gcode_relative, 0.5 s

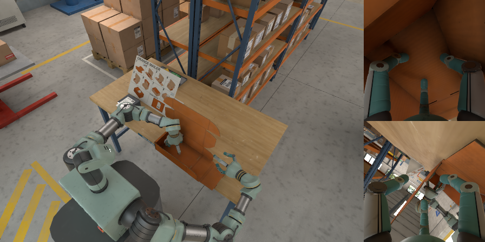R 580 -243 883, 27 91 -30, -96 24 -13, 74, tips 0 -45 147, 39 23 147, -39 22 146. L 519 30 821, 11 0 -99, 99 -2 11, 74, tips 0 45 147, 39 -22 147, -39 -23 147. Base. Camera -48 -450 1952, 51 39 -76, 62 -78 1

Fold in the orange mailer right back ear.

T1 G91 G1 X-18.9 Y10.9 Z-1.3 A1.9 B4.7 C-5.7 S73.8
T2 G91 G1 X0.0 Y0.0 Z0.0 A0.0 B0.0 C0.0 S72.8
T2 M100 (middle) 1.3 -0.1 -0.2
